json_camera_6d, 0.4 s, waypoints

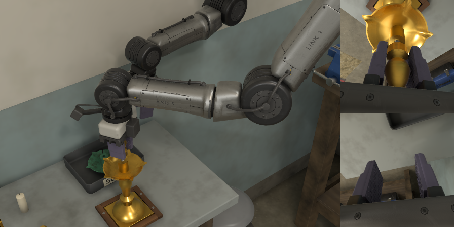R -81 -15 1277, -6 82 57, -50 -51 70, 48. L -119 84 1095, 2 79 61, 38 -57 73, 29. Base. Camera 1769, -2 -79 -61
{"right": {"position": [-0.081, -0.015, 1.277], "rotation": [-0.864, 0.242, -0.442, -0.501, -0.515, 0.696], "gripper": 0.048}, "left": {"position": [-0.119, 0.084, 1.095], "rotation": [-0.925, -0.215, 0.315, 0.380, -0.568, 0.730], "gripper": 0.029}, "base": [0.000, 0.000, 0.000]}

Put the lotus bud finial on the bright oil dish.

{"right": {"position": [-0.081, -0.015, 1.277], "rotation": [-0.863, 0.242, -0.442, -0.501, -0.515, 0.696], "gripper": 0.048}, "left": {"position": [-0.119, 0.086, 1.096], "rotation": [-0.925, -0.215, 0.315, 0.380, -0.568, 0.730], "gripper": 0.000}, "base": [0.000, 0.000, 0.000]}
